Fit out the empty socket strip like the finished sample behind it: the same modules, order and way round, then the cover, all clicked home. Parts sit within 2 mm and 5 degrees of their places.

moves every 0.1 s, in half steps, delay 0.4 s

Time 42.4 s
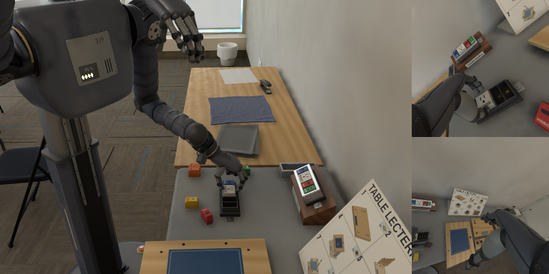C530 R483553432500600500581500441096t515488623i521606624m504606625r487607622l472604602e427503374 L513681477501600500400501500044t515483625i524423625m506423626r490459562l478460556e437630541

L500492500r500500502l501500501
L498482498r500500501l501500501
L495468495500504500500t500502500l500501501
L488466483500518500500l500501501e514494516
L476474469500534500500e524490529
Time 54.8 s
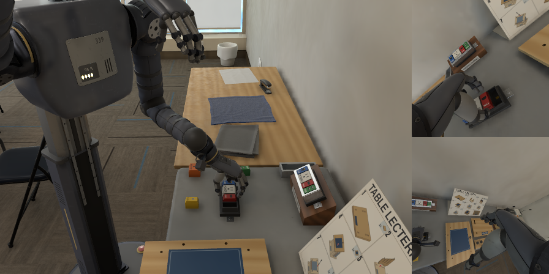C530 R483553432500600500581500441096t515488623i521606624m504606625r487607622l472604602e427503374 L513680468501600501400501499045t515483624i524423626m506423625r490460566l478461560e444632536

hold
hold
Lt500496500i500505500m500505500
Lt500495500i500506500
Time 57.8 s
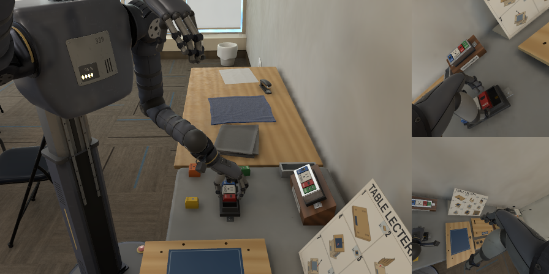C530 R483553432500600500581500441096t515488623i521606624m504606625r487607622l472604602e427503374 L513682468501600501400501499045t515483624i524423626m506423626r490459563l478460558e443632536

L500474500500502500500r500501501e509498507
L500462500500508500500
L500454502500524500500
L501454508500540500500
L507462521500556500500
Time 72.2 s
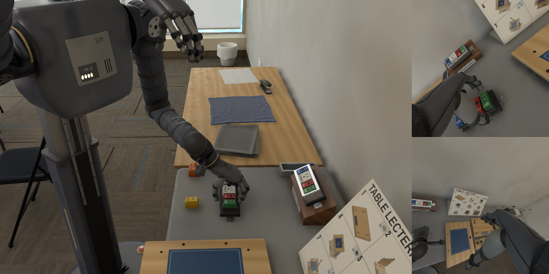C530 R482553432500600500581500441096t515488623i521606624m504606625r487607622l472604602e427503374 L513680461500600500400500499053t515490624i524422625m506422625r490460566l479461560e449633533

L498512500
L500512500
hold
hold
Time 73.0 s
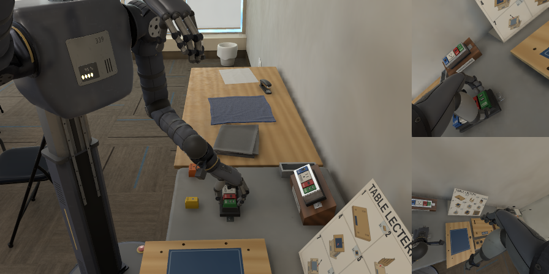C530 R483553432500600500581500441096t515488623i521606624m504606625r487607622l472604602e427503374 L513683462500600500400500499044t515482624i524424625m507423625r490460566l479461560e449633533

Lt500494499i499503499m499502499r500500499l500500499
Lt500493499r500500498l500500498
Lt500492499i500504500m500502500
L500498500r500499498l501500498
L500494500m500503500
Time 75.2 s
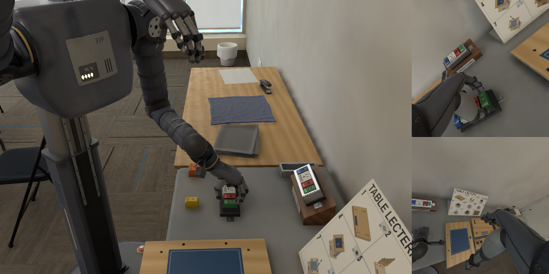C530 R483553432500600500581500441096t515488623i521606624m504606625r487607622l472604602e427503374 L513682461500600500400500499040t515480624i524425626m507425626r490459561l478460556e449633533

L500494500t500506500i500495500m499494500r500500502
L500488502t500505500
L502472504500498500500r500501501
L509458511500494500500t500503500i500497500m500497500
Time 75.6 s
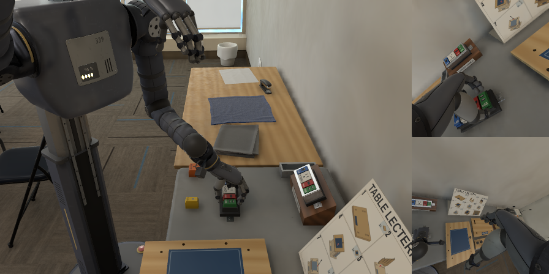C530 R483553432500600500581500441096t515488623i521606624m504606625r487607622l472604602e427503374 L513682461500600500400500499045t515483624i524423626m507423626r490459564l479461559e449633533

L527462535500480500500t500508500i500492500m500493500
L546476563500464500500e508500501
L558488575500448500500e509502491
L563496579500438500500e523502487
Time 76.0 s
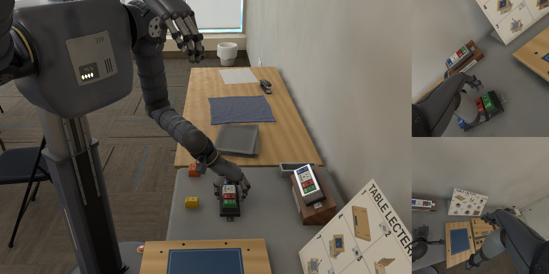C530 R483553432500600500581500441096t515488623i521606624m504606625r487607622l472604602e427503374 L514676463500600500400500497056t515489625i524418626m506417626r491460566l479461560e449633533

L561500579500434500500e534502485
L563498581502434500500e535504477
L563496581502434500500e534504465
L561498579500434500500e537502461
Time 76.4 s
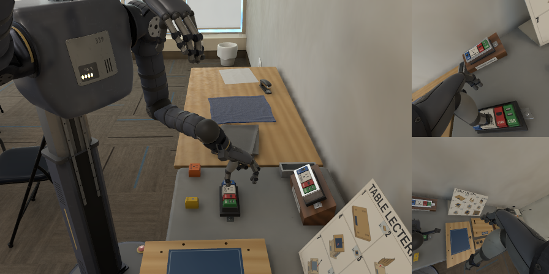C530 R483553433500600500581500441096t515488623i521606624m504606625r487607622l472604602e427503374 L524672476500600500405500468070t515496625i524411626m506411626r491460566l479461560e450633532

L563498579500434500500e547498460
L566498576502434500500e559494460
L570500572502434500500e573488458
L575502565500438500500e583480459
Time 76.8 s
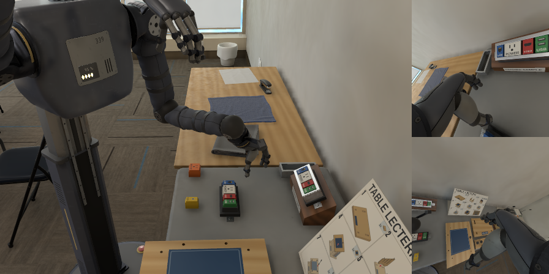C530 R483553432500600500581500441096t515488623i521606624m504606625r487607622l472604602e427503374 L538672493500600500433500426070t515496624i524411626m506411626r491460566l479461560e457634527

L584504554500448500500e589470456
L588506541502462500500e594460460
L586510523502480500500
L578512512
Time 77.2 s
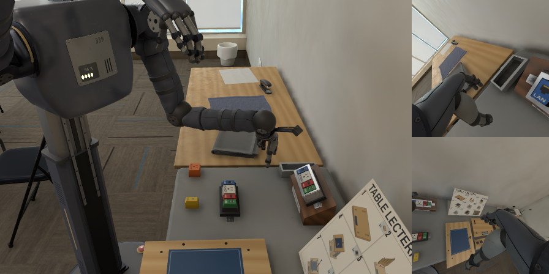C530 R483553432500600500581500441096t515488623i521606624m504606625r487607622l472604602e427503374 L552672509500600500477500403071t515496624i524411626m506411626r491460566l479461560e470633518

L561516506500500498500
L543518505500500498500
L522518501
L508514501
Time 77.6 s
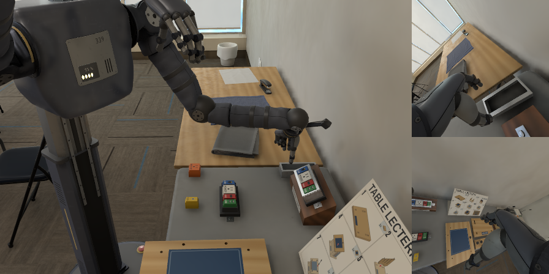C530 R483553432500600500581500441096t515488623i521606624m504606625r487607622l472604602e427503374 L573675517500600500500500400071t515496624i524411626m506411626r491460566l479461560e494622509

L502510500
hold
hold
hold
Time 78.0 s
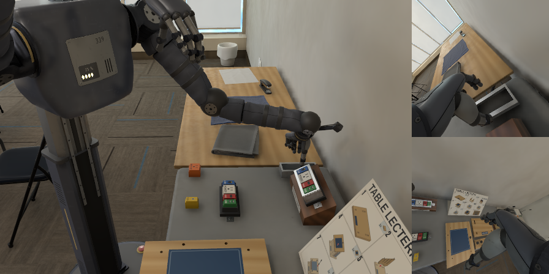C530 R483553432500600500581500441096t515488623i521606624m504606625r487607622l472604602e427503374 L579678517500600500501500400071t515496624i524411626m506411626r491460566l479461560e500617507

hold
L500514498
L499526496
L499526496
L500522498
L500520500
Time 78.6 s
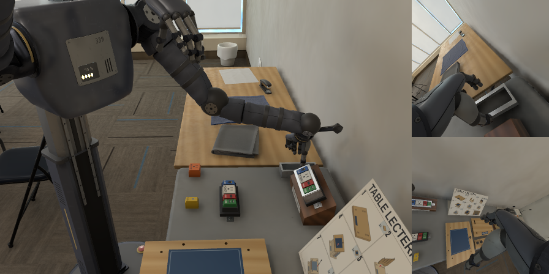C530 R483553432500600500581500441096t515488623i521606624m504606625r487607622l472604602e427503374 L580679517501600500500500400071t515496624i524411626m506411626r491460566l479461560e501617507

L500518500502500500500
L500514500
L500514500500500500500t500496500i500504500m500504500
Lt500488500i500511500m500512500
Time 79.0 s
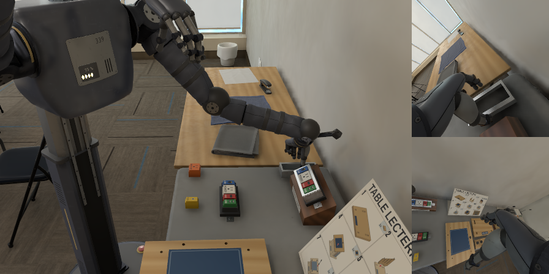C530 R483553432500600500581500441096t515488623i521606624m504606625r487607622l472604602e427503374 L579684517500600500501500400071t515496624i524411626m506411626r491460566l479461560e502616506

Li500511500
Lt500502500i500511500m500512500
Lt501494500i499502500m500503499
Lt502472495i499510498m500511496r500499498l500500498
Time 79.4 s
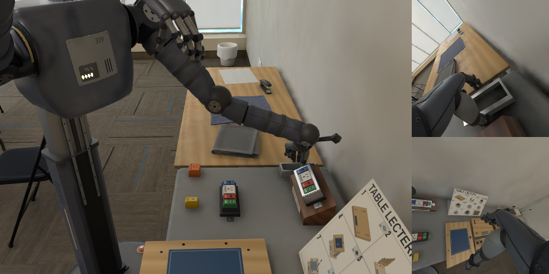C530 R483553432500600500581500441096t515488623i521606624m504606625r487607622l472604602e427503374 L579688517500600501501501400069t515496624i524411626m506411626r491460566l479461560e504614505

Lt504451486i498516496m500516494r500500497
Lt504450483i498522495m500521492l501500497
L500498500t504451482i498527494m499526491r499500497
L500486502m499527491r499500497l501500497
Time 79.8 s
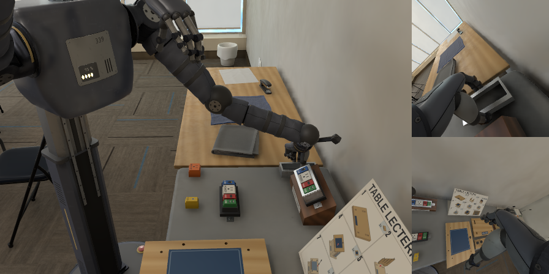C530 R483553433500600500581500441096t515488623i521606624m504606625r487607622l472604602e427503374 L580688517500600500501500400055t515493625i524422626m506423626r491460566l479461560e504614505

L499470504
L499452504r500500497l500500498
L496440502l500500498
L480438499t504453483i498526494m499526492r500499497l500500498
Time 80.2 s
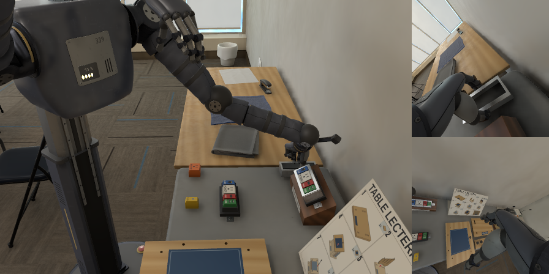C530 R483553432500600500581500441096t515488623i521606624m504606625r487607622l472604602e427503374 L580688517500600500501500400051t515486624i524420625m506420625r490460563l479461557e504614505

L461448495t504454484i498525495m499525492l500499498
L442468491
L430484487t504456485i497524495m499524492r500499499l500499499
L426494485t504456486i497523495m499524493r500499499l500499499
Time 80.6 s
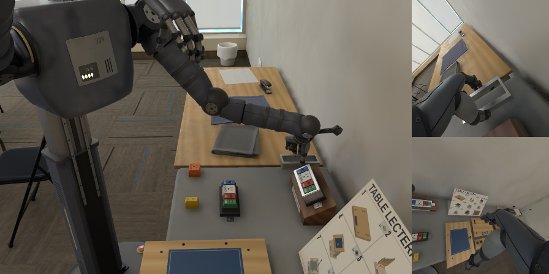C530 R483553433500600500581500441096t515488623i521606624m504606625r487607622l472604602e427503374 L579679518500600500501500400051t515486624i524420625m506420625r490460559l479461554e500617507

L428496485t504457486
L429496481500504502500m500523493r500499499l500499499
L430496475500512502500e437524514
L431498469500528500500
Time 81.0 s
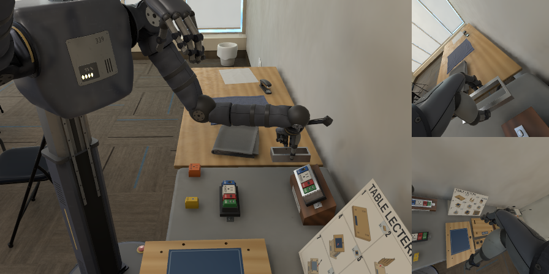C530 R483553432500600500581500441096t515488623i521606624m504606625r487607622l472604602e427503374 L568671516501600500500500400051t515487624i524420625m506420625r490459557l478460552e489625510

L433498462500546500500
L438498458500558500500
L442498453500564502500
L445498449500566502500e443500558
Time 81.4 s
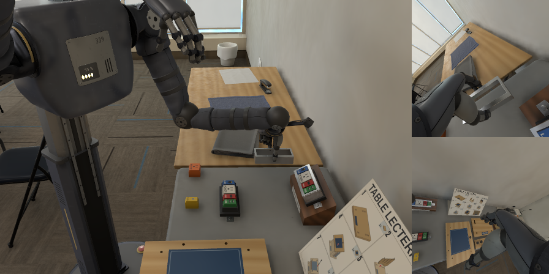C530 R483553432500600500581500441096t515488623i521606624m504606625r487607622l472604602e427503374 L552670512500600500496500400051t515487624i523420625m506420625r490458556l478459551e475632512

L449500446500566500500e461492570
L450500444500568500500e473488570
L450500444500568500500e478488563
L452500444498566500500e485486556
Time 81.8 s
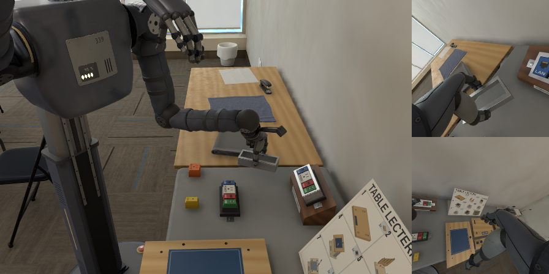C530 R483553432500600500581500441096t515488623i521606624m504606625r487607622l472604602e427503374 L536670501500600501451501413051t515487624i524420625m507420625r490458556l478458551e455635524

L452500442498566502500e493484551
L452500442500564502500e500482546
L455502445500558500500
L466514458498542500500
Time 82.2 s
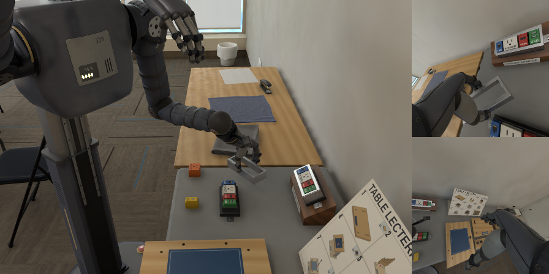C530 R483553433500600500581500441096t515488623i521606624m504606625r487607622l472604602e427503374 L527670490501600501418501443051t515487624i524420625m507420625r490458556l478458551e451633535

L476528473498526500500
L488528487500512500500
L498518496500504500500
L502508500
